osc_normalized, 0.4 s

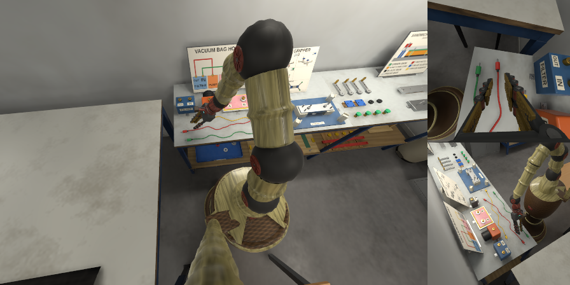R 538 149 92, 17 53 -83, 98 -5 18, 30. Camera 37 176 865, 40 -12 -91, -28 -96 0

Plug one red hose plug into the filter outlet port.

[0.006, 0.025, -0.035, -0.011, -0.003, 0.013, 0.55]
